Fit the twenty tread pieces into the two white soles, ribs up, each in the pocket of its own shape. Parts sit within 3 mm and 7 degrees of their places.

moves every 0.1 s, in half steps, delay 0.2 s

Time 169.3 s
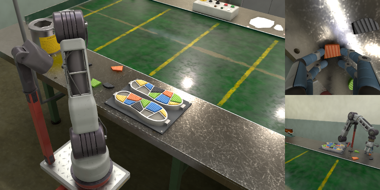C539 R417716565500600500593500536038t518474646i518527646m482521645r482479645e439611483

R528444477500480500500t500503500i500495499m500502501
R553446457500466500500i500494499
R580458436500452500500
R596474420498444499500
R602482414498440499500
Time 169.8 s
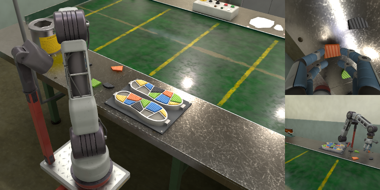C539 R422706560500600501588500548038t518473647i518527646m482521646r482479645e443607475

R604488415498440499500
R605492413500440500500
R605496413498440499500
R606496412498438499500t500505498m500499499r500501500
R606496414498438499500
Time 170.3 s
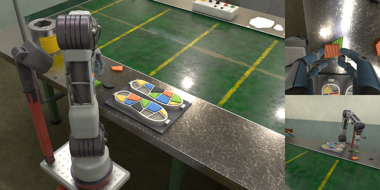C539 R448701539499600501553500585038t518473647i518527646m482522646r482479645e451602452

R605498413500440500500i500493499
R605500413499440497500
R607500413499440497500i500493498
R606500414499440497500
R606502414498440499500
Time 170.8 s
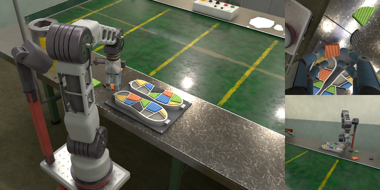C539 R474701517499600501503499600038t518473646i518527647m482521645r482480645e449601434

R603504417498438499500
R598506421498438499500
R585508432499444497500
R570510444499454497500
R550514458499466497500
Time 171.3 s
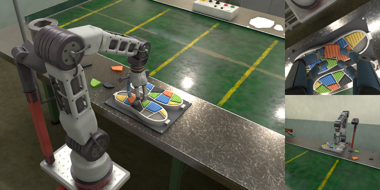C539 R500701496499600501452498587038t518473646i518527646m482521645r482480645e443602431

R531520474497480498500
R515518490498490499500
R505510499t500504500i500495499m500501501r500499501
hold
R500500500r500499500
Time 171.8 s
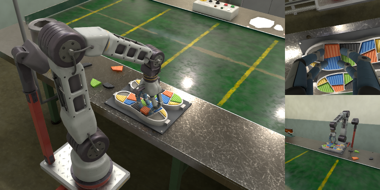C539 R511705486499600500430499572038t518473646i518527646m482521645r482480645e444602435

hold
hold
R502500501498502499500
R503500499
hold
hold
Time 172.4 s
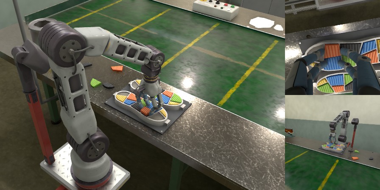C539 R511705486500600500431500572038t518473647i518527646m482522646r482479645e444602435

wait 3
R500502500t500502499i500497499
R498504499t500501500i500499500
Rt500499500i500501500m500501500r500499500
Rt500499500
Rt500499500i500501500m500502500r500498500
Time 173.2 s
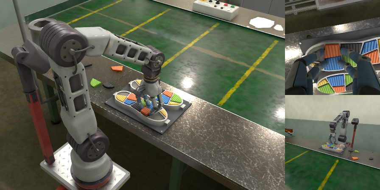C539 R511706486500600500431500572040t518472647i518528646m482522646r482478645e444601435

R500498500t500499500i500502500m500502500r500498500
R500490500t500495500i500506500m500506500r500494500
R500480500i500507501m500508501r500492501
R500482500t500498499i500504500r500493501
Ri500501500
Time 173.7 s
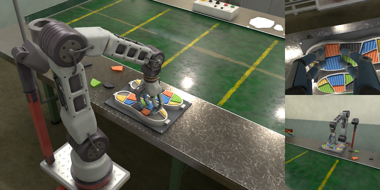C539 R511704486500600500431500572049t518467647i518532647m482528646r482473646e444602434

Ri500498500m500502500
Rr500499500
Ri500499500m500501500r500499500
R502500501503500499500t500503500i500497500m500496500r500503500
R502500504505500496500t500506500i500494500m500492500r500507500
R502498504507500492500t500509500i500491500m500489500r500510500
R499500502507500492500t500511500i500489500m500489500r500511500
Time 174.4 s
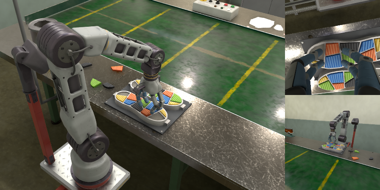C539 R511703486500600500431500572048t518468646i518532647m482531647r482469646e443602434

R498500499507500492500t500511500i500489500m500489500r500511500
R498500499507500492500t500511500i500488500m500489500r500511500
R501498498507500492500t500504500i500494500m500495500r500505500
R499500497506500494500t500504500i500494500m500496500r500505500
R500502500506500494500t500503499i500494498m500494498r500505498
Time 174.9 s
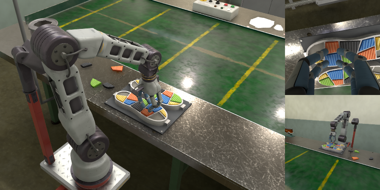C539 R512703487507600506431500572017t518484646i518517647m482515647r482484646e439602431

Rt500511495i500483492m500483492r500516493
R500502500t500501500i500499500m500499500r500501500
Rt500503499i500495498m500495498r500505498
R500508500t500504499i500494498m500492497r500507497
R500516500t500497502i500503502m500503502r500497502
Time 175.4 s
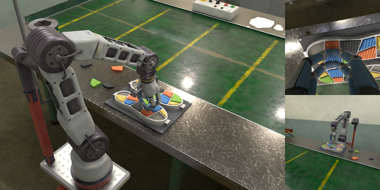C539 R512703487510599510431500572000t518491645i518507644m482507645r482492645e436603429

R500526500t500497502i500506503m500505502
R500528500
R500528500
Rt501497502i500504502
Rt501496503i500504503
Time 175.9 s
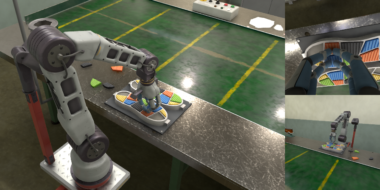C539 R512706487510599509431500572000t518492645i518508645m482510646r482490646e438602430

Rt500498502i500500501m500496499r500504499
Rt500502500i500494499m500490496r500509496
R497522501t500503499i500492497m500489495r500511495
R491502507503498499500t500497501i500499500m500499498r500501498
R482482515503494499500t500485503i500515503m500514501r500486501
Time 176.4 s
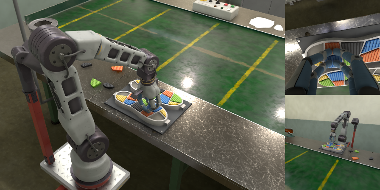C539 R512706486510599508431501572000t518493644i518507644m482506645r482494645e438602430

R465474535501480498500t500479503i500524503m500523502r500477502
R450478554497464498500t500482501i500522502m500522502r500478502
R433488574494444499500
R420494588491428499500
R413496595491420499500
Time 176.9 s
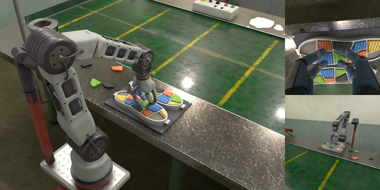C539 R506702493509599509422502562036t518473647i518525647m482525646r482475647e438603427

R411498596491418499500
R411500596493418500500
R411504596492416502500
R410506598492416502500
R411508596494416503500
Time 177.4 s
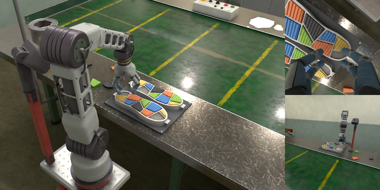C539 R484701516506600505400506500045t518470646i518531647m482531647r482469647e448601432

R418512588495418504500
R428518578494420506500
R444530562495430504500
R463538543498444503500
R481538521500464504500
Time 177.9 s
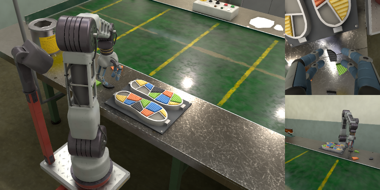C539 R461705540502600501429502429045t518470646i518531647m482531647r482469647e452602456

R493530508501480503500
R499516502
R500506500500498500500
hold
hold
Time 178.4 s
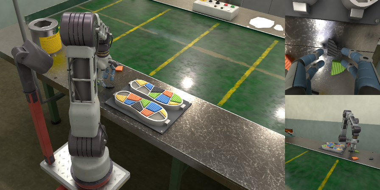C539 R458712544500600500448500415045t518470646i518531647m482531647r482469647e452603462

hold
R501512498500502500500t500503500i500497500m500497500r500504500
R501522498500504500500t500506500i500493500m500493500r500507500
R500524500t500509500i500490500m500490500r500510500
R500516500t500510500i500489500m500489500r500510500
Rt500503500i500495499m500495499r500505499
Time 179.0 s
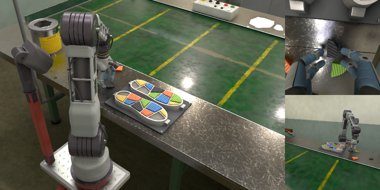C539 R458715544500600500447500416037t518474646i518527647m482527647r482474647e452604463

R500506500t500504499i500492498m500493498r500508498
Rr500505498
Rt500506498i500491498m500494498r500506498
Rr500504499
R500500500t500505499i500492498m500498500r500502500
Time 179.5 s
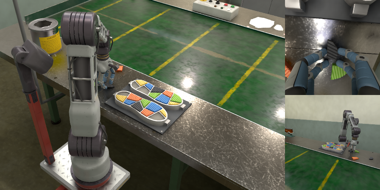C539 R458716544500600500446500416026t518479646i518521646m482516645r482484645e452604464

R500492500500504500500
R500480500500516500500
R503468499502536501500
R506460494500560500500i500494499m500501500
R512454488500584500500
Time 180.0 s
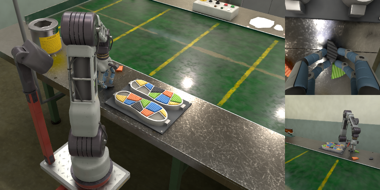C539 R458714544500600500443500418025t518479646i518521646m482513644r482487644e452604463

R525456478500598500500
R540462463500604500500i500493498
R552474452500606500500
R556484445498606499500
R559492444498606499500
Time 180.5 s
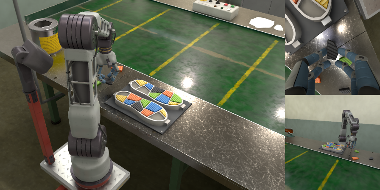C539 R464703538500600500401500485026t518480646i518521647m482514645r482487644e453602451

R558496446498606499500
R554498448500608500500
R549500452500606500500
R543504458498606499500
R538506464498606499500
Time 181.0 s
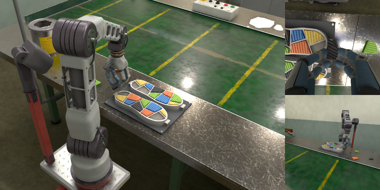C539 R477701526499600500423499563026t518480646i518521647m482514645r482487644e452601443

R531508472498598499500
R524512479500582500500
R514516488498558499500
R507514492499534497500
R501510498499516497500
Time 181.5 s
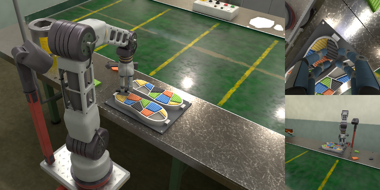C539 R486704517499600500503500600026t518480646i518521647m482514645r482487644e451601439

hold
R500502500
hold
hold
hold
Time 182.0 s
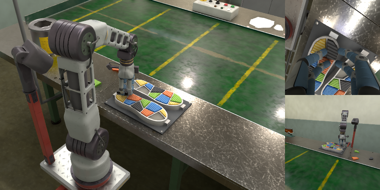C539 R487705516500600500514500599026t518480646i518521647m482514645r482487644e451601440

R500502500t500502499i500496499
R498504499t500499500i500499500
Ri500501500m500501500r500499500
hold
Rt500499500i500501500m500502500r500498500
R500498500i500501500m500502500r500498500
R500490500t500495500i500505500m500506501r500494501
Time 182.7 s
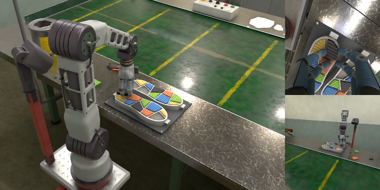C539 R487706516500600500514500599028t518478646i518522647m482515645r482486644e451601440

R500480500i500504500m500508501r500491501
R500484500t500498500i500502500m500508502r500491502
hold
Rm500503501r500496501
Rm500502500
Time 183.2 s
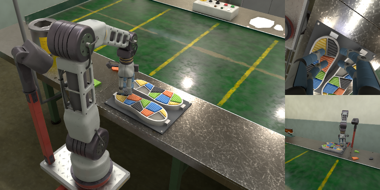C539 R486703516501600500514500599037t518474647i518526647m482522646r482478646e450601438

hold
R502498501501500498500t500503500i500496500m500496500r500504500
R503498502500500493500t500507500i500492500m500492500r500508500
R502498501499500490500t500510500i500489500m500489500r500511500
R500500500498500487500t500511500i500488500m500489500r500511500
R498498499498500487500t500505500i500494500m500495500r500505500
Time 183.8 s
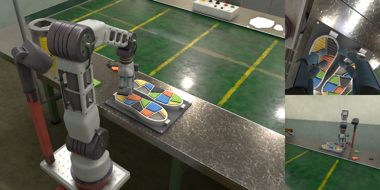C539 R487703516504600499514500599023t518481647i518520647m482519647r482481647e450601438

R499500502498500487500t500505500i500495499m500496500r500505500
R499500502499500490500t500506497i500489495m500490496r500510496
R500502500t500501500i500498500m500499500r500501500
R499502497499500497500t500503499i500496498m500496498r500504498
Rt500507498i500490496m500490496r500510496
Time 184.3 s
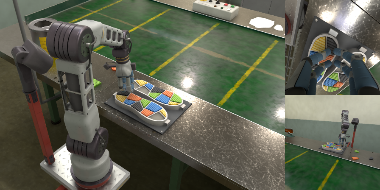C539 R487703516513599498514500599001t518491645i518508645m482508645r482492645e450601437

R498506499t500499500i500500501m500500501r500500501
R500516500t500497501i500505502m500504502r500496502
R500526500
R500530500i500504501r500497501
R500528500t501499502
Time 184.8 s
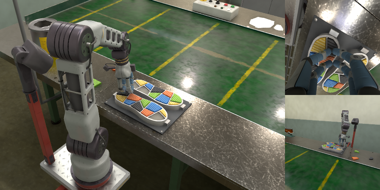C539 R487705516514599498514500599002t518490646i518508645m482509646r482491646e450601437

Rt501497502m500499500r500501500
Rt500502500i500495499m500492497r500508497
Rt500507497i500488495m500485493r500515493
Rt500510496i500483493m500482491r500518491
R500520504i500487494m500486492r500515492
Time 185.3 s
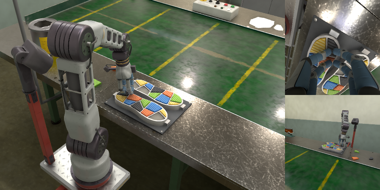C539 R487706516512599498514500599000t518492643i518505643m482506645r482494645e450601438

R495500509t501499501i500499499m500497497r500504497
R486482515502506497500t501482504i500520504m500517502r500483502
R466476526503514499500t501471503i500533503m500531502r500469502
R444480539503522502500t500474502i500532503m500530503r500469502
R422492554504530505500
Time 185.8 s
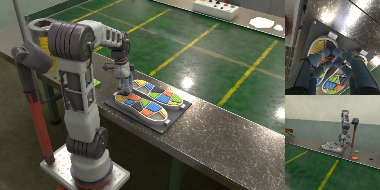C539 R484703519513599498518500598027t518476646i518519646m482519646r482481646e450601438

R408496564506538506500
R401500569507544509500r500497500
R400504571506546510500
R407510566506546510500
R418518556504544509500
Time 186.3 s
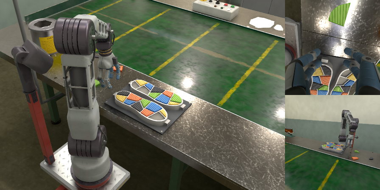C539 R461702534507600499549498587061t518462647i518539647m482538647r482461646e451602449

R441530542504538509500
R460538528502530508500
R480536514501520505500
R492530505501512503500
hold
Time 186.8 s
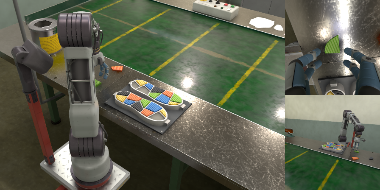C539 R447709544501600499572500570061t518461647i518539647m482538647r482461647e450603459

R503506499
hold
hold
hold
R500512500t500504500i500496500m500496500r500503500
R501524498500498500500t500507500i500493500m500493500r500507500
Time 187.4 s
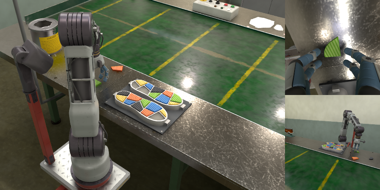C539 R447712544500600500574500567061t518461647i518539647m482538647r482461647e450603462

R501526498t500510500i500490500m500490500r500510500
R501516498t500505500i500494500m500495500r500510500
Rt500505500i500495500m500494500r500505500
Rt500501500i500499500m500498500r500501500
Rt500505499i500494499m500494499r500504499
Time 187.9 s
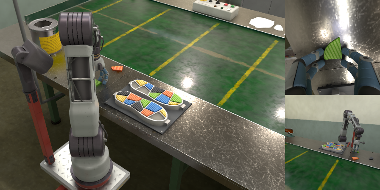C539 R447715544500600500573500568045t518470647i518531647m482530647r482472647e450604463

Rt500506498i500491498m500493498r500507498
hold
Rt500506499i500491499m500495499r500505499
R501502498r500502500
R501492498t500505499
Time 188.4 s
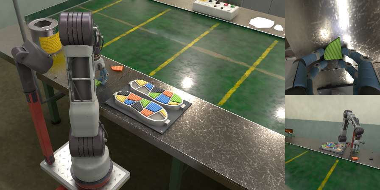C539 R447716544500600500573500568042t518472646i518530646m482523645r482478645e450604463

R501480498500498500500
R506462494500492500500t500504499i500493498m500501500r500498500
R520448482500484500500i500494499m500502501
R545446464499474502500
R570456441500466500500
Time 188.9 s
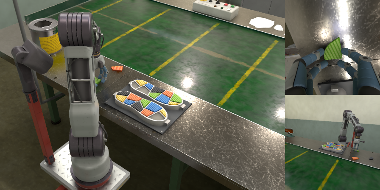C539 R448711543500600500571500571042t518472647i518530647m482521645r482479645e450603461

R588470426500460500500
R594480419500456500500
R597488418498454499500
R598492416498454499500
R599496415498456499500
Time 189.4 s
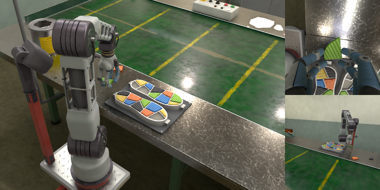C539 R468702526499600501545500590042t518472647i518530647m482523646r482477645e451601443

R599498415498456499500i500492498m500499499r500501500
R598498416499454497500t500505499
R598500416499454497500
R601500416499456497500
R601502416498456499500
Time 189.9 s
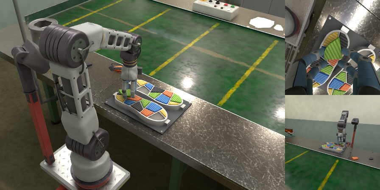C539 R492701505499600501506499600042t518472647i518530646m482522645r482478645e446602432

R596504420498454499500
R588508426498454499500
R575508435499458497500
R564512447499466497500
R546516462498476499500
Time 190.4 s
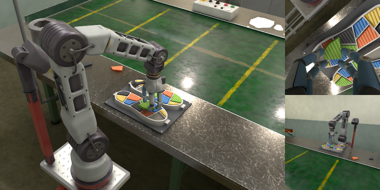C539 R515702485499600501468499595042t518472647i518530646m482521645r482478645e444601435

R527520479498486499500
R510516492498492499500i500494499m500501500r500499500
R504510498t500504499m500502501
hold
hold
